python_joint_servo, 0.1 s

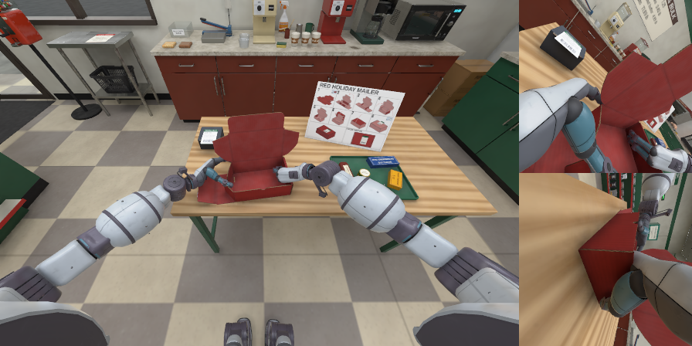R joints 36 42 -46 101 61 -33 -85, 685 -117 27, 77 7 -63, -14 99 -7, 5, tips 18 43 152, 30 69 153, 6 68 154. L joints 29 46 -43 94 124 -17 9, 653 125 75, 5 -98 -19, -98 -8 17, 119, tips 11 30 141, 31 -111 154, 5 -148 142. Torso joints 545. Base. Head 0 52. Camera 129 2 717, 62 0 -79, 0 -100 0
right.servo_j([0.628, 0.734, -0.803, 1.764, 1.063, -0.569, -1.487])
right.gripper.move(0.005)
right.move_thumb(0.018, 0.043, 0.152)
right.move_index(0.030, 0.069, 0.153)
right.move_middle(0.006, 0.068, 0.154)
left.servo_j([0.513, 0.804, -0.747, 1.638, 2.166, -0.296, 0.160])
left.gripper.move(0.119)
left.move_thumb(0.011, 0.030, 0.141)
left.move_index(0.031, -0.111, 0.154)
left.move_middle(0.005, -0.148, 0.142)
torso.move(0.545)
base.move(0.000, 0.000, 0.000)
head.move(0.001, 0.908)

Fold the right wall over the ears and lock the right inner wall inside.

right.servo_j([0.624, 0.742, -0.832, 1.720, 1.207, -0.456, -1.651])
right.gripper.move(0.000)
right.move_thumb(0.022, 0.056, 0.149)
right.move_index(0.030, 0.066, 0.152)
right.move_middle(0.006, 0.064, 0.152)
left.servo_j([0.511, 0.791, -0.731, 1.635, 2.165, -0.298, 0.138])
left.move_thumb(0.005, 0.029, 0.141)
left.move_index(0.029, -0.109, 0.154)
left.move_middle(0.005, -0.147, 0.143)
torso.move(0.543)
base.move(0.000, 0.000, -0.001)
